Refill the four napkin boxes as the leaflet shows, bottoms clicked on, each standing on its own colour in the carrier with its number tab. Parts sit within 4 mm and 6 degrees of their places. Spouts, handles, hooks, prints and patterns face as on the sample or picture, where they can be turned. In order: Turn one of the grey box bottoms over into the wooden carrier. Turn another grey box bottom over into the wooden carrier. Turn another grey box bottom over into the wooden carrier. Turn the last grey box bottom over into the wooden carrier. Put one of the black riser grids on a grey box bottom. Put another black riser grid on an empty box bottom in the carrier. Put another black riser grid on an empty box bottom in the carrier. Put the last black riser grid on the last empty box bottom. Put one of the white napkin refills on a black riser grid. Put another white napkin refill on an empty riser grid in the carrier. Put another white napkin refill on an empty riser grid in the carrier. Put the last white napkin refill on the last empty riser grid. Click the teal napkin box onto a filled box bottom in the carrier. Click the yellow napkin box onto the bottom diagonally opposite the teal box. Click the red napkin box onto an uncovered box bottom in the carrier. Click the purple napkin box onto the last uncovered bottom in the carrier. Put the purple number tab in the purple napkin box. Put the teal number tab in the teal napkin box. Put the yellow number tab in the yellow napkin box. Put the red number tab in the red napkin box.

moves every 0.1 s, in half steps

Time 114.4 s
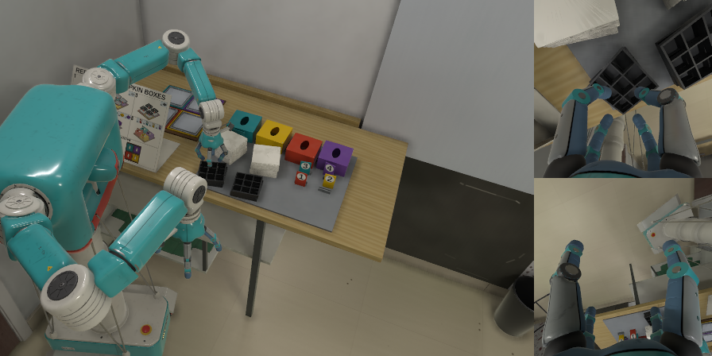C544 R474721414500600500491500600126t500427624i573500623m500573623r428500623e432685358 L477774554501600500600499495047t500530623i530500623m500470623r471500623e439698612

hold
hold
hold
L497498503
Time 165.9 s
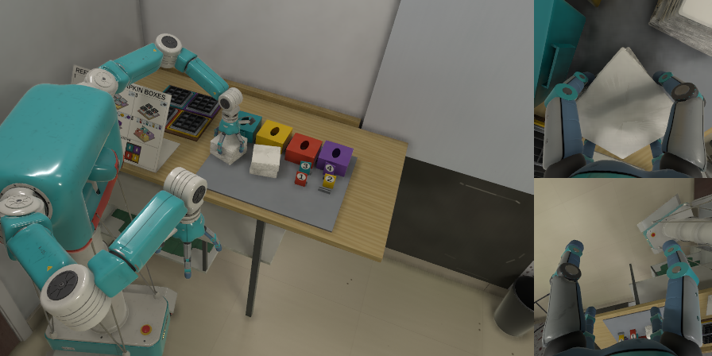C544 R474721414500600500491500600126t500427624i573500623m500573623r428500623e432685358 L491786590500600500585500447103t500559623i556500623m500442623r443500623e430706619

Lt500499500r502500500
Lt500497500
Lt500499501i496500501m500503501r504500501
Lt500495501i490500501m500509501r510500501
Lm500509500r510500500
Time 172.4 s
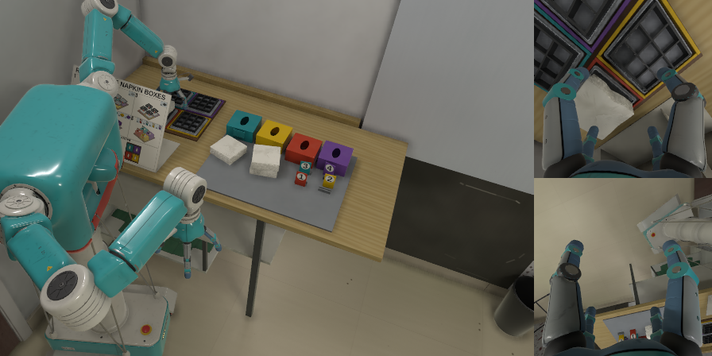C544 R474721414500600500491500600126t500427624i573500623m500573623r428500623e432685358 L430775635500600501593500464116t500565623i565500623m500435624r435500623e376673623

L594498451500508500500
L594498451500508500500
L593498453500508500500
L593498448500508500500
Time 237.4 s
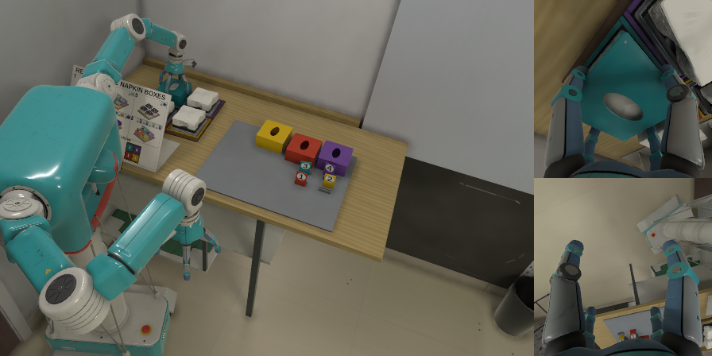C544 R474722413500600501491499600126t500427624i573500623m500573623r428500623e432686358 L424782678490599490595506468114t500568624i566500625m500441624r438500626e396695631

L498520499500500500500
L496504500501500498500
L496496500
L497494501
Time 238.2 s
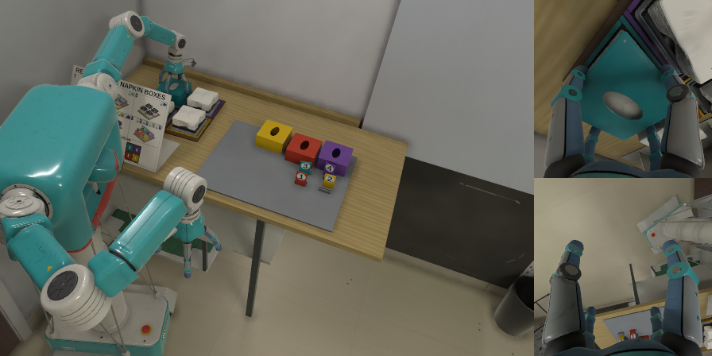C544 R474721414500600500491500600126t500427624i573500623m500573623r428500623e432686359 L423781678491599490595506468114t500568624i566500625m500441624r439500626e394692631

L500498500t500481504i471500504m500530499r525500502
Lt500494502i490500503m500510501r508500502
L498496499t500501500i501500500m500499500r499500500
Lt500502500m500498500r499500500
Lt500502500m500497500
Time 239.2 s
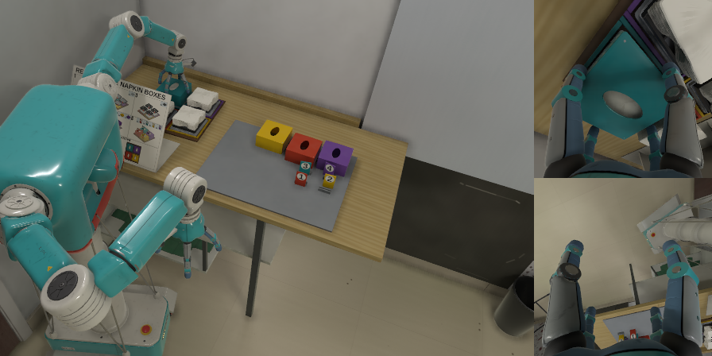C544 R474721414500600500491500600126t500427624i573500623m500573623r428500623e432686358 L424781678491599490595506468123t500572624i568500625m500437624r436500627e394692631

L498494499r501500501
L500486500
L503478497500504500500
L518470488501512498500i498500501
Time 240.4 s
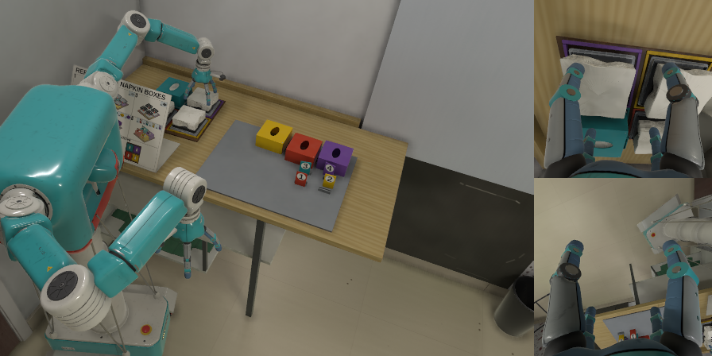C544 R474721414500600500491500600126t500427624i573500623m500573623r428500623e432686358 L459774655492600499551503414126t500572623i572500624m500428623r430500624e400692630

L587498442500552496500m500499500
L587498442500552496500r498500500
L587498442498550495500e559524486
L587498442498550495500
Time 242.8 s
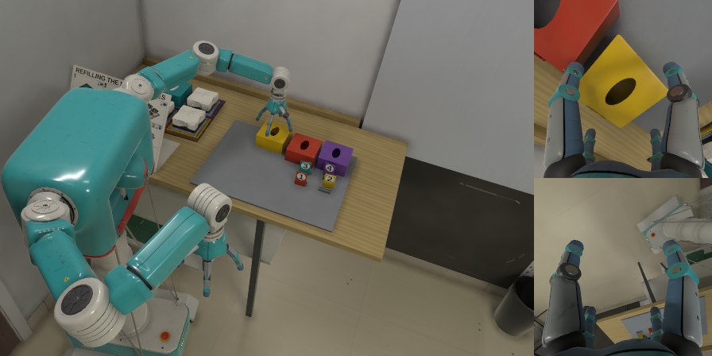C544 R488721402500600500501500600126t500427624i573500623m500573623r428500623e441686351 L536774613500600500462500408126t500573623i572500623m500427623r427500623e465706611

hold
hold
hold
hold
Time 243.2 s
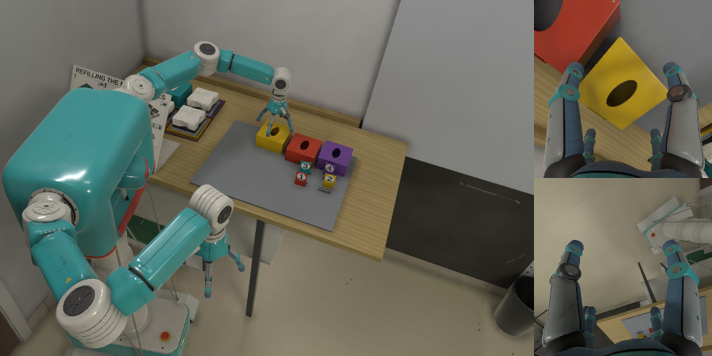C544 R488721402500600500501500600126t500427624i573500623m500573623r428500623e441686351 L536775613500600500462500408126t500573623i572500623m500427623r427500623e466706611

hold
hold
L499502502 B500500500
L499506504
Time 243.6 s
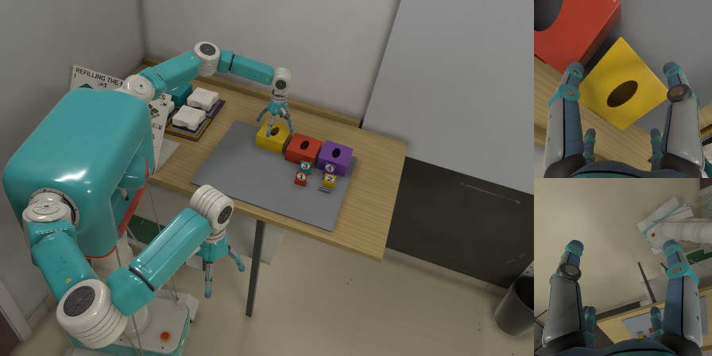C544 R488721402500600500501500600126t500427624i573500623m500573623r428500623e441686351 L536775613500600500462500408126t500573623i572500623m500427623r427500623e466706611

L501512504
L500518506501498498500
L499530504
L498540499
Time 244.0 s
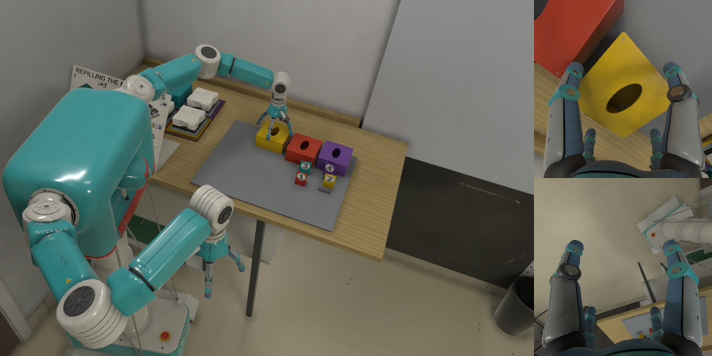C544 R488721402500600500501500600126t500427624i573500623m500573623r428500623e441686351 L537781614500600500462500407126t500573623i572500623m500427623r427500623e466709611

L498534499
L498520501
L498508499
hold
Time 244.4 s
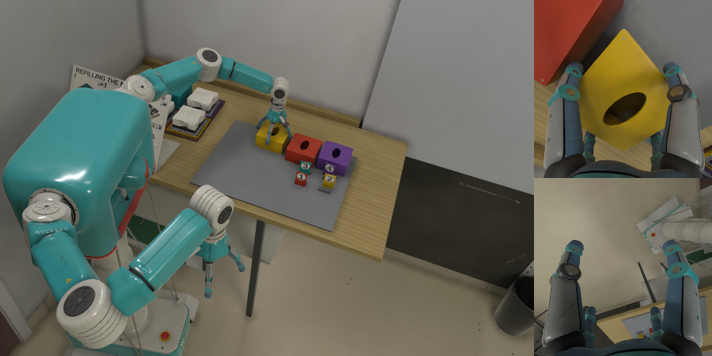C544 R488721402500600500501500600126t500427624i573500623m500573623r428500623e441686351 L537786614501600500462501407126t500573623i573500623m500427623r427500623e467712610

hold
hold
Lt500494500i495500500m500505500r505500500
hold
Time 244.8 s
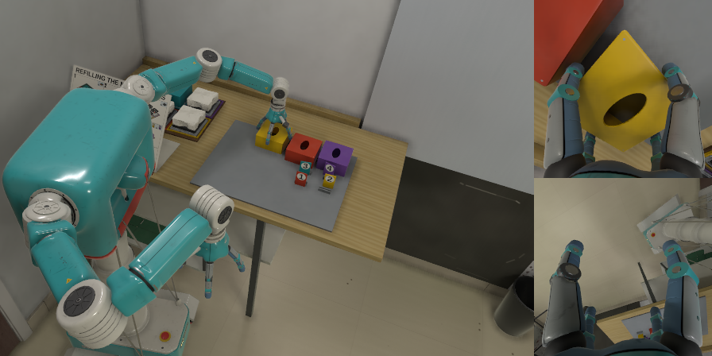C544 R488721402500600500501500600126t500427624i573500623m500573623r428500623e441686351 L537786614501600500462501407126t500570623i570500624m500430624r430500624e467712610

Lt500495500
Lt500501501i498500500m500498500r503500500
Lt500502501i501500500r504500500
hold
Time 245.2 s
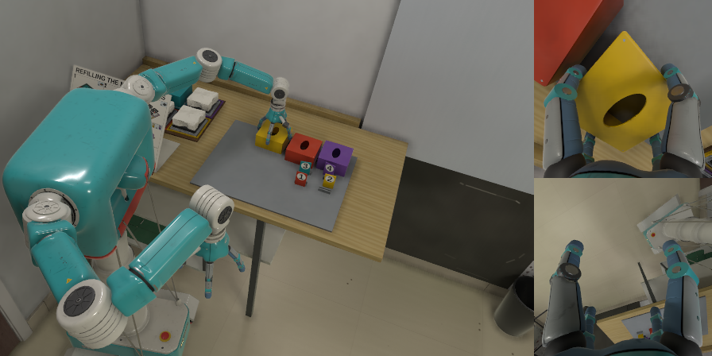C544 R488721402500600500501500600126t500427624i573500623m500573623r428500623e441686351 L537786614500600500462501407126t500571623i569500623m500428623r435500624e467712610

Lr503500499
Lr503500499
Lr504500500
Lt500499500i498500500m500502500r501500500
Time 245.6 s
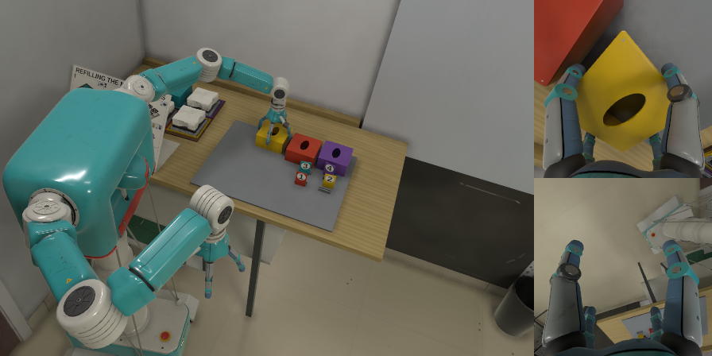C544 R489721402500600500501500600126t500427624i573500623m500573623r428500623e441686351 L537786613501600500462500407126t500571623i570500623m500428623r438500623e467712610

Lt500493502i489500503m500511504r510500502
Lt500487503i480500504m500520505r519500502
Lt500484503i476500504m500525505r525500501
hold
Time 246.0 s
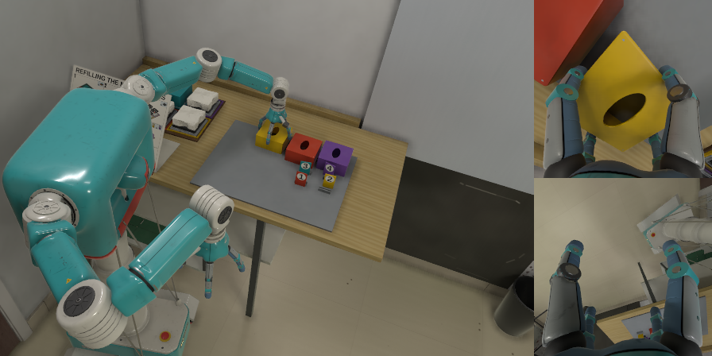C544 R488721402500600500501500600126t500427624i573500623m500573623r428500623e441686351 L537786614501600500462501407123t500567624i566500624m500431624r439500623e467712610

L499492502i477500503
L499482502
L498460499
L498434499
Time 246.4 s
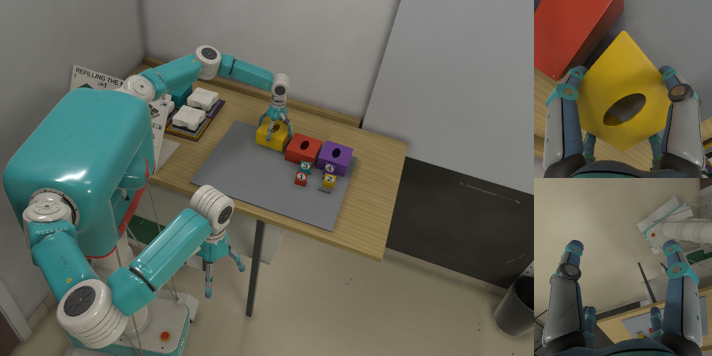C544 R489721402500600500501500600126t500427624i573500623m500573623r428500623e441686351 L537780614500600500462501407123t500567624i566500624m500431624r439500623e466710611

L493420502500494500500
L482424503500484500500
L467442506500468500500
L452466510499452502500
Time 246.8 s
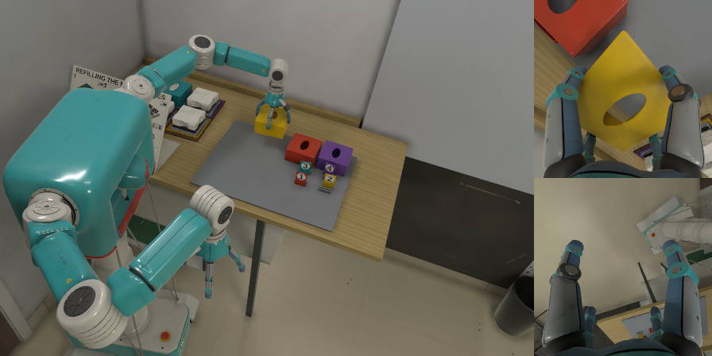C544 R489721402500600500501500600126t500427624i573500623m500573623r428500623e441686351 L532766614501600501480501402123t500567624i566500624m500431624r439500623e461702614

L441486511499442502500
L437494512500436500500
L435496511500434500500
L433498511500434500500
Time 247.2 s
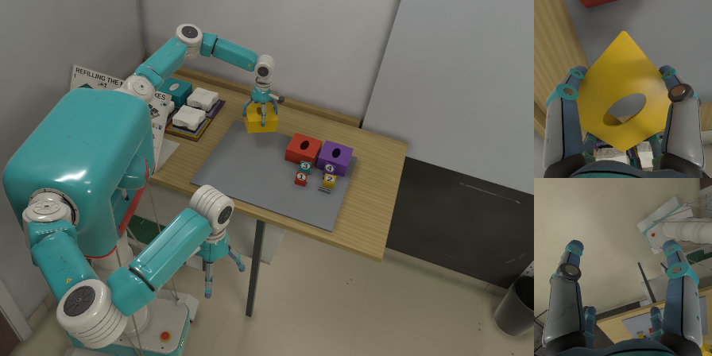C544 R488721402500600500501500600126t500427624i573500623m500573623r428500623e441686351 L518765617500600501528501404123t500567624i566500624m500431624r439500623e449696620

L434498513500434500500m499522504r525499501
L434496513500434500500
L435496511500434500500
L435496511500434500500i477499503m499522504r525499501
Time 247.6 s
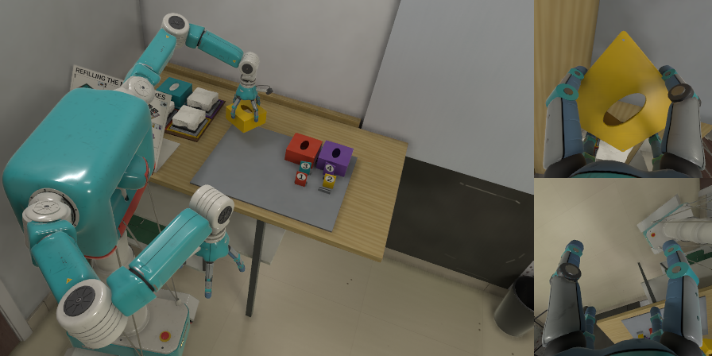C544 R488721402500600500501500600126t500427624i573500623m500573623r428500623e441686351 L504765620500600501571501429123t500567624i566500624m500431624r439500623e437688623

L435496511499434502500i477499503m499522504r525499501
L434498513499432502500i477499503m499522504r525499501
L435498511500432500500i477499503m499522504r525499501
L435496511500434500500i477499503m498522504r525499501
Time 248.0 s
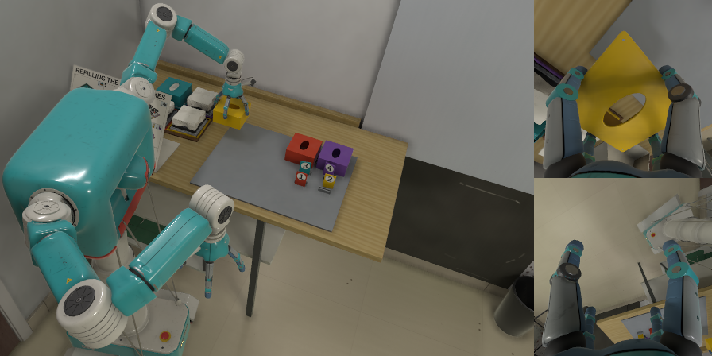C544 R488721402500600500501500600126t500427624i573500623m500573623r428500623e441686351 L489765622499600500596501473123t500567624i566500624m500431624r439500623e426681623

L435496511499434502500i477499503m498522504r525499501
L435496511500434500500i477499503m498522504r525499501e453472491
L435496511500434500500i477499503m498522504r525499501
L435496511500434500500i477499503m498522504r525499501
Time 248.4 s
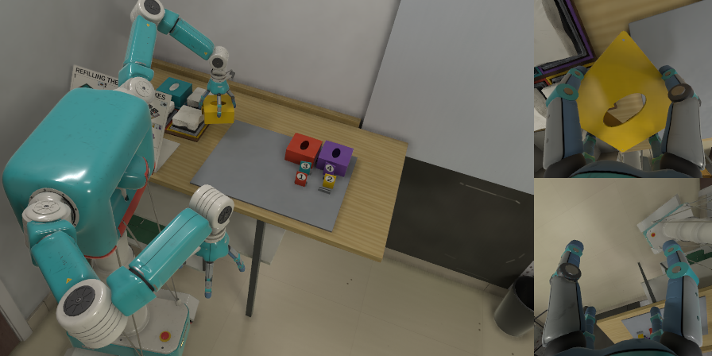C544 R488721402500600500501500600126t500427624i573500623m500573623r428500623e441686351 L475765625499600499597501524123t500567624i566500624m500431624r439500623e416674621

L434498513501434502500i477499503m498522504r525499501
L437498512501436502500i477499503m498522504r525499501
L435498511500434500500i477499503m498522504r525499501
L435496511500434500500i477499503m498522504r525499501
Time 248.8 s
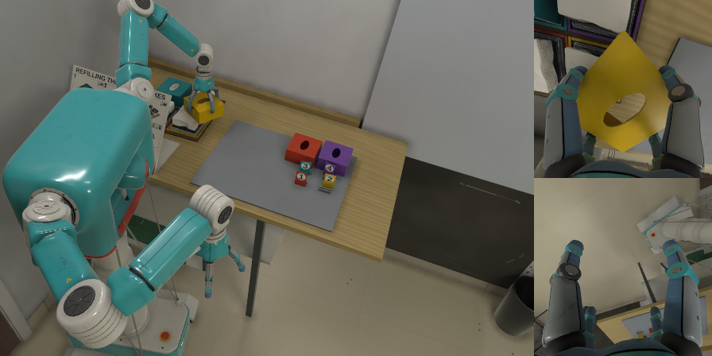C544 R488721402500600500501500600126t500427624i573500623m500573623r428500623e441686351 L461765627499600499573501568123t500567624i566500624m500431624r439500623e408666616

L437496512500436500500i477499503m498522504r525499501e467476478
L439496510500438500500i477499503m498522504r525499501e468480479
L450496509500450500500t499486503i477499503m498522504r525499501
L463498506501466502500t499486503i477499503m498522504r525499501
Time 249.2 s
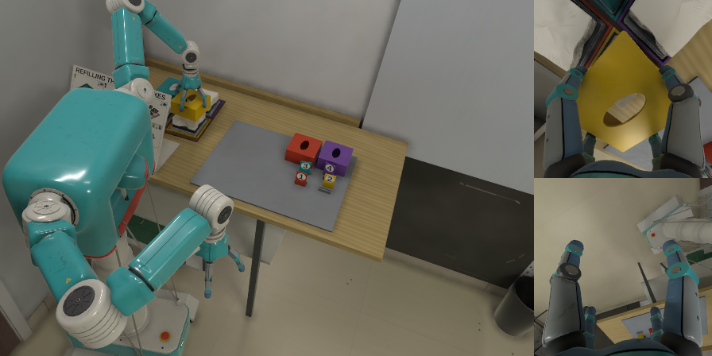C544 R488721402500600500501500600126t500427624i573500623m500573623r428500623e441686351 L449765629500600499539501592123t500567624i566500624m500431624r439500623e401661612

L481498503499480502500t499486503i477499503m498522504r525499501
L493498502500492500500t499486503i477499503m497522504r525499501
Lt499486503i477499503m497522504r525499501
L498496499500500500500t499486503i477498503m497522504r525499501
Lt499486503i477498503m497522504r525499501
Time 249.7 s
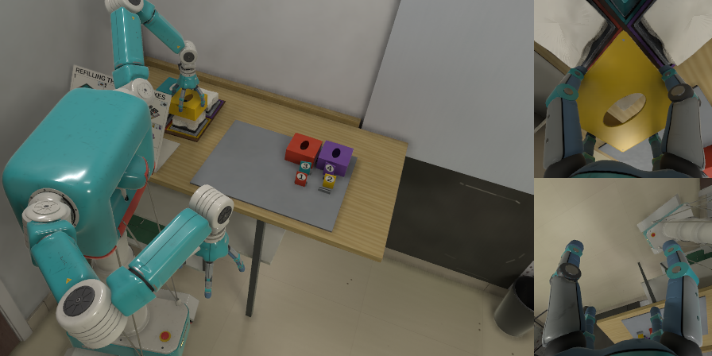C544 R488721402500600500501500600126t500427624i573500623m500573623r428500623e441686351 L447765630499600499533501594123t500567624i566500624m500431624r439500623e400660611

Lt499486503i477498503m497522504r525498501
L500508500t499483503i472498503m497527504r529498500
L499526502502500499500t499482504i471498503m497528505r531498500
L499542502t499482504i471498503m497528505r531498500
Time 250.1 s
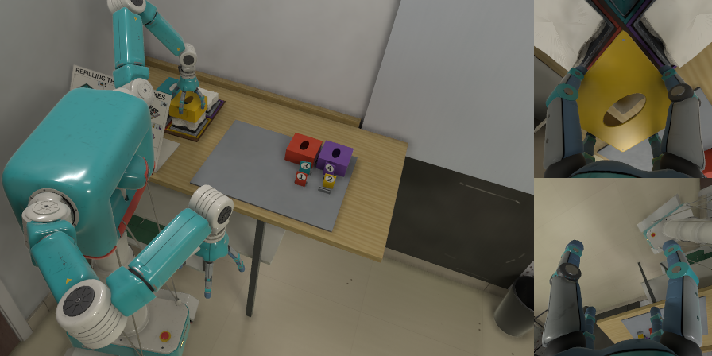C544 R488721402500600500501500600126t500427624i573500623m500573623r428500623e441686351 L447769630500600500533500594123t500567624i566500624m500431624r439500624e402661612

L501548498502500501500i471498503m497528505r531498500
L501546496504500501500t499482503i471498503m497528504r531498500
L502538494506500502500t499482503i471498503m497528504r531498500
L502528492508500502500t499482503i471498503m497528504r531498500
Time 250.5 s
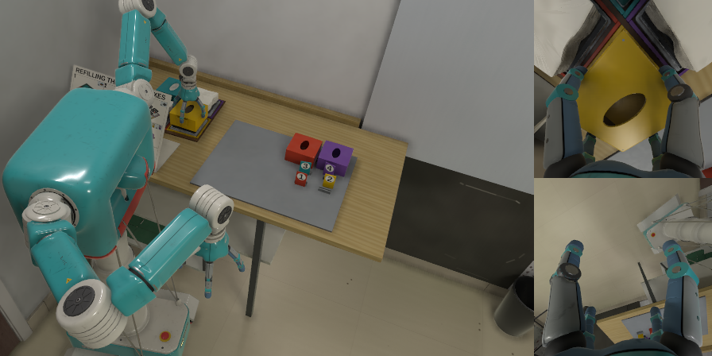C544 R488721402500600500501500600126t500427624i573500623m500573623r428500623e441686351 L448779629499600504533497594123t500567624i566500624m500431624r439500624e410665616

L502518494508500502500t499482503i471498503m497528504r531498500
L501512496506500502500t499482503i471498503m497528504r531498500
L501508498t499482503i471498503m496528504r531498500
L498504501t499482503i471498503m496528504r531498500
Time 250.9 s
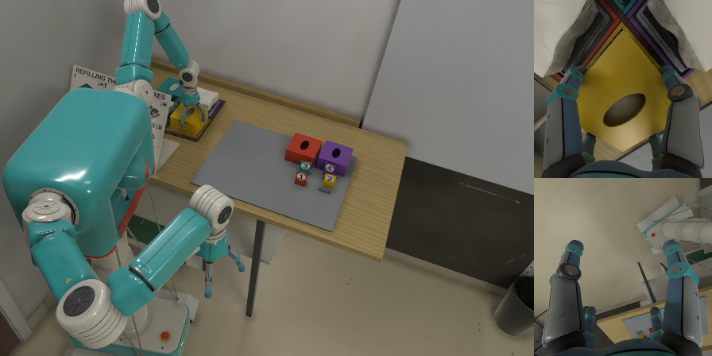C544 R488721402500600500501500600126t500427624i573500623m500573623r428500623e441686351 L448782628498600507533494594122t500567624i566500624m500431624r439500624e413666617

L496500505t499482503i471498503m496528504r531498500
L496500507t499482503i471498503m496528504r531498500
L496498507t499482503i471498503m496528504r531498500
L496498505t499482504i471498503m496528505r531498500
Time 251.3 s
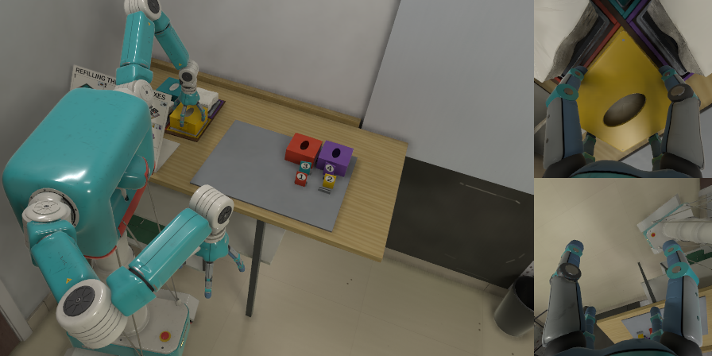C544 R488721402500600500501500600126t500427624i573500623m500573623r428500623e441686351 L447783630498600507533494594122t500567624i566500624m500431624r439500624e413667617

L496500505496500499500t499482504i471498503m496528505r531498500
L496502505494500498500t499482503i471498503m496528504r531498500
L496502505495500496500t499482503i471498503m496528504r531498500
L497502503495498496500t499482503i471498503m496528504r531498500
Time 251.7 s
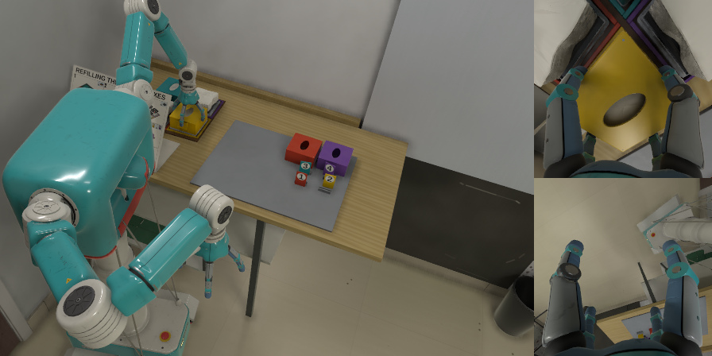C544 R488721402500600500501500600126t500427624i573500623m500573623r428500623e441686351 L447784631500600503532497595123t500567624i566500624m500431624r439500624e413667617

L500502500494498498500t499482503i471498503m496528504r531498500
L501504496t499482503i471498503m496528504r531498500
L502506494500498500500t499482503i471498503m496528504r531498500
L502512492t499482504i471498503m496528505r531498500
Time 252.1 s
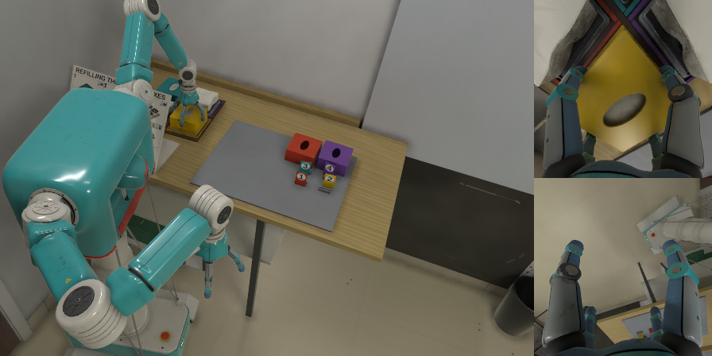C544 R488721402500600500501500600126t500427624i573500623m500573623r428500623e441686351 L447784630500600502531499595123t500567624i566500624m500431624r440500624e413668618

L502522494498498499500t499482503i471498503m496527504r531498499
L501528496m500530504r529500500
L501536498498500501500
L499538498
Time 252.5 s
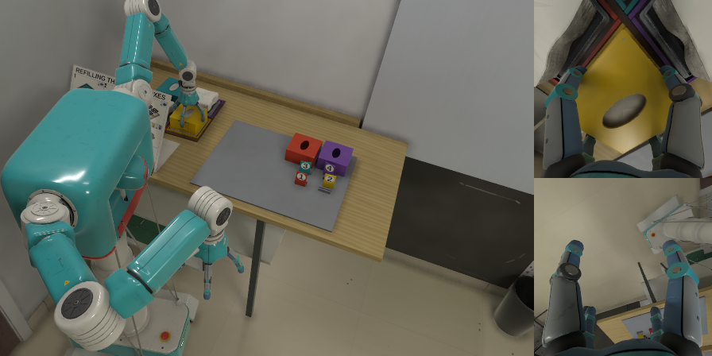C544 R488722401500600501501499600126t500427624i573500623m500573623r428500623e441686351 L447785630500600501531499595123t500567624i567500624m500431624r440500623e414669619

L499538498
hold
L503502505500500500500
R502496507
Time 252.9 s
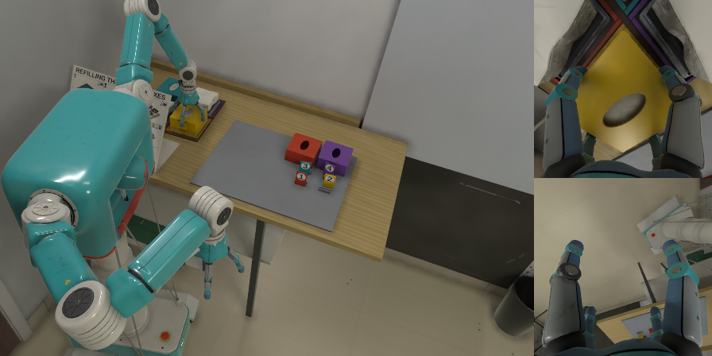C544 R488722402500600500501500600126t500427624i573500623m500573623r428500623e441686351 L448784631500600501531499595122t500567624i566500624m500431624r440500623e413669618

hold
hold
hold
hold
L498502501
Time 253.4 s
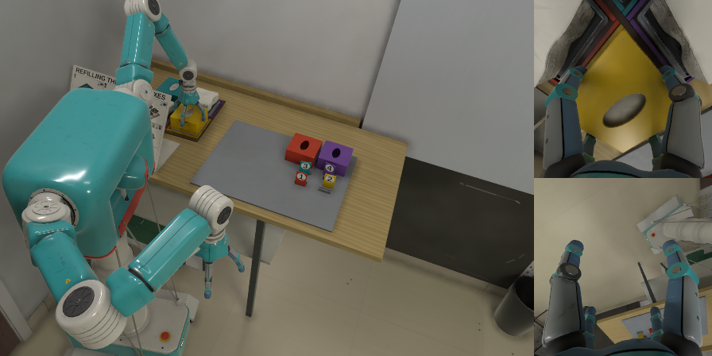C544 R488721402500600500501500600126t500427624i573500623m500573623r428500623e441686351 L448784631501600501531499595122t500567624i566500624m500431624r440500623e413669618

hold
L498500501
L496504499
L495508496
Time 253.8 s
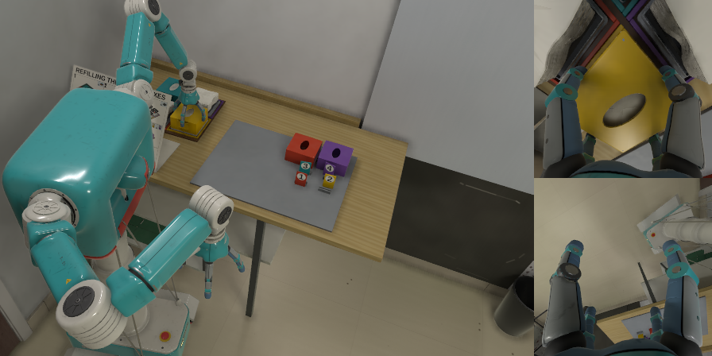C544 R488721402500600500501500600126t500427624i573500623m500573623r428500623e441686351 L448784631501600501531499595122t500567624i566500624m500431624r439500623e413668618

L493502496
R499498502 L493492496
L495490496
hold
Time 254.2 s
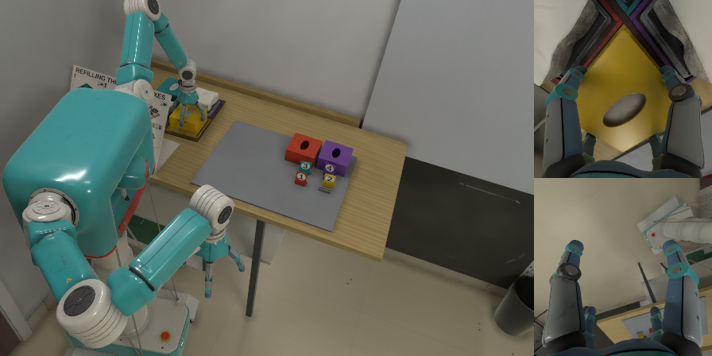C544 R488721402500600500501500600126t500427624i573500623m500573623r428500623e441686351 L447784630500600501531499595122t500567624i566500624m500432624r439500623e413667617

hold
L499498502
hold
hold
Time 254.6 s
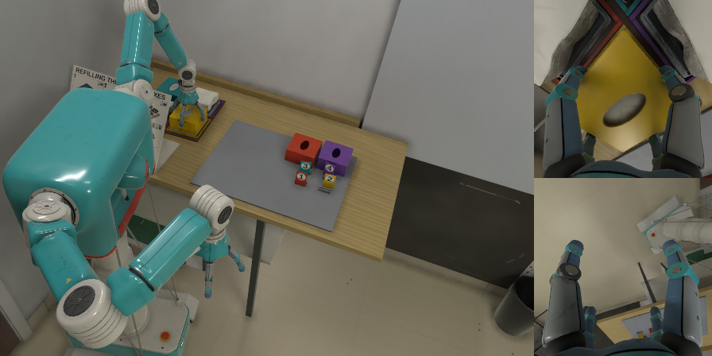C544 R488721402500600500501500600126t500427624i573500623m500573623r428500623e441686351 L447784630500600501531499595122t500567624i566500624m500432624r439500623e413668617

L501496498500498500500t500484504i474500504m500526505r526500501
Lt500493502i488500502m500512503r512500501
Lt500501500i501500500m500499500r499500500
L500494500t500501500i502500500m500499500r498500500
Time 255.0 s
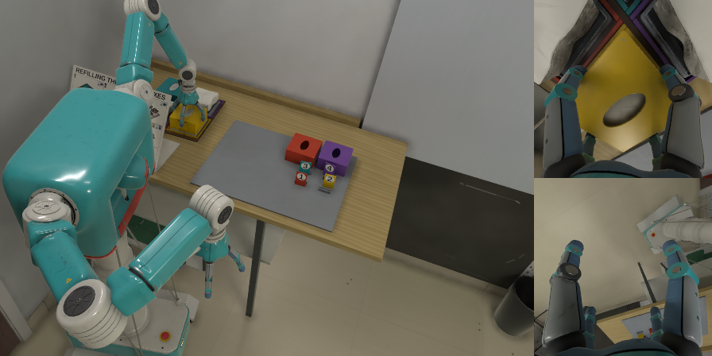C544 R488721402500600500501500600126t500427624i573500623m500573623r428500623e441686351 L447784630500600501530499595126t500569624i568500623m500430623r438500623e413668617

L500484500t500502500i503500500m500499500r497500500
L502474499498502499500t500503500r497500500
L513464497498510499500t500503500i502500500r497500500
L528460495500520500500t500502500i501500501
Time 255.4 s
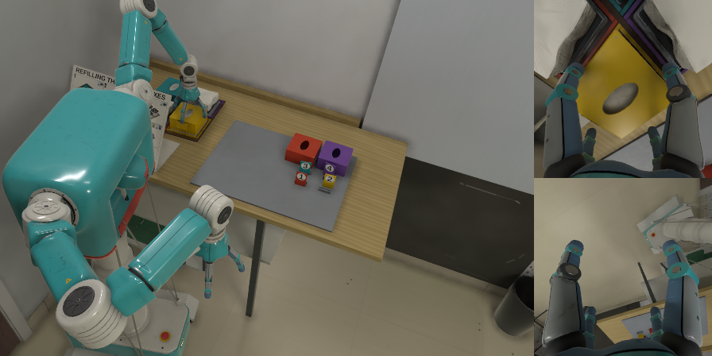C544 R488721402500600500501500600126t500427624i573500623m500573623r428500623e441686351 L449778630500600500535499594126t500572623i571500623m500429623r434500623e410665616

L555468490500534500500r498500500
L576482486500548500500m500499500r494500500
L589494485500558500500i500500499
L594498484500560500500m500499500r496500500
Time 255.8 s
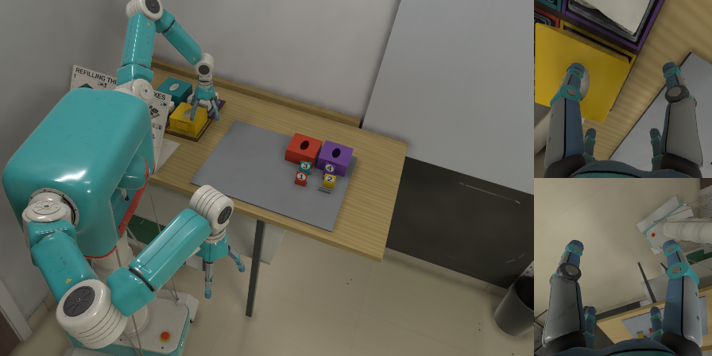C544 R488722402500600500501500600126t500427624i573500623m500573623r428500623e441686351 L467775627500600500567500574126t500573624i571500624m500428623r428500623e414669618

L594498484500562500500i501500499
L594498484500562500500
L594498484498560499500
L596498483498562499500
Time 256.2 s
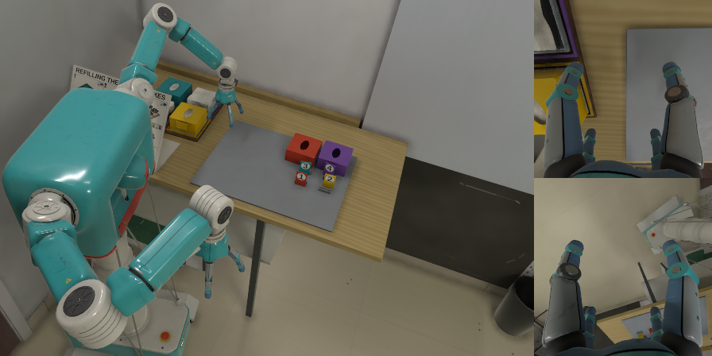C544 R488722402500600500501500600126t500427624i573500623m500573623r428500623e441686351 L488775623500600499594500535126t500573624i573500623m500428623r427500623e426680623

L596500483501562498500
L594498482501562498500
L594498484500562500500
L594498484500560500500e575550485
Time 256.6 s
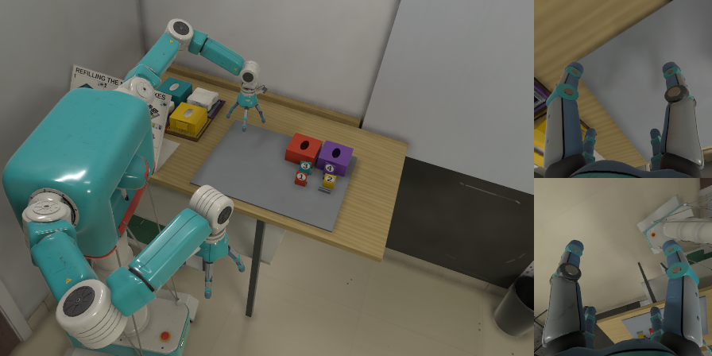C544 R488721402500600500501500600126t500427624i573500623m500573623r428500623e441686351 L509775619499600499599501488126t500573624i573500623m500428623r427500623e440693624

L590498483501558498500e572540478
L583496485501554498500
L561498490500542500500
L539498492500528500500
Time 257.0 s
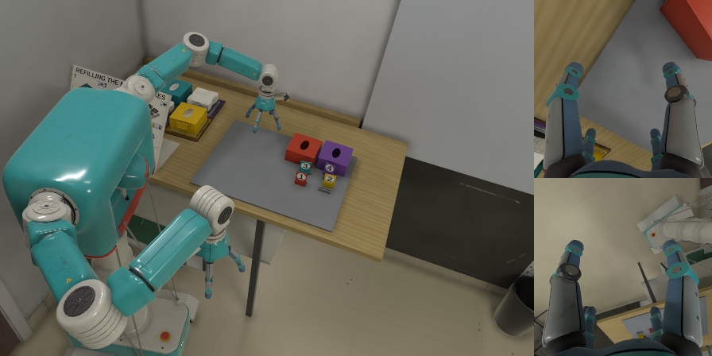C544 R489722402500600500501500600126t500427624i573500623m500573623r428500623e441685351 L525775616499600499589500454126t500573624i573500623m500428623r427500623e455702618

L518498497
L502496499501502498500
hold
L498498501
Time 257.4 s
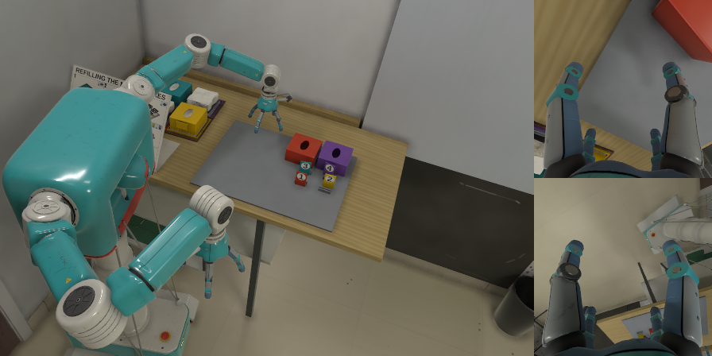C544 R488722402500600500501500600126t500427624i573500623m500573623r428500623e441685351 L527775616500600499587500451126t500573624i573500623m500428623r427500623e457703617

B501500499
B510500493
B525500482
B537499470
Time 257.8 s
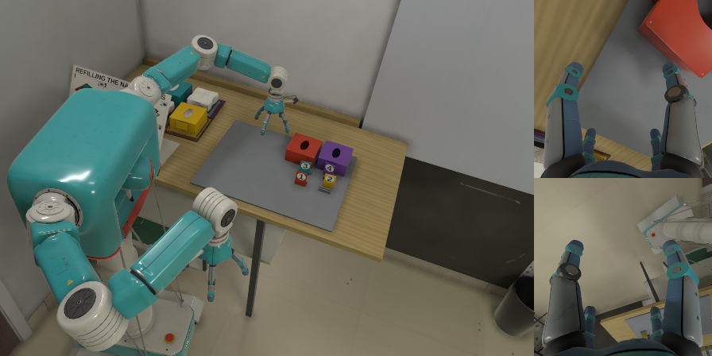C544 R492721398500600500504500600126t500427624i573500623m500573623r428500623e444685349 L537774611500600499586499449126t500573624i573500623m500428623r427500623e465703615

L512502495 B544499464
L503498497500502500500 B544499465
R494496501 B535498476
L493494503 B520497491
